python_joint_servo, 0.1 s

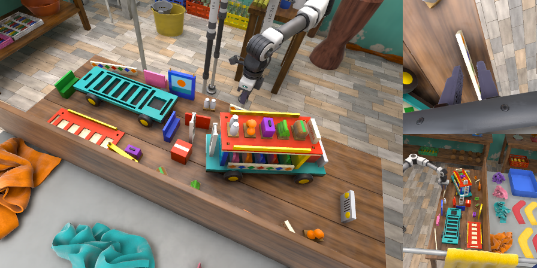R joints -65 98 95 98 83 84 68, 744 143 95, 0 1 -100, -98 20 0, 23. Torso joints 624. Base. Camera 1389 127 721, -56 -12 -82, -30 95 6
arm.servo_j([-1.128, 1.717, 1.662, 1.719, 1.448, 1.466, 1.190])
arm.gripper.move(0.023)
torso.move(0.624)
base.move(0.000, 0.000, 0.000)

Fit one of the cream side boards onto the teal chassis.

arm.servo_j([-1.104, 1.704, 1.679, 1.697, 1.460, 1.454, 1.127])
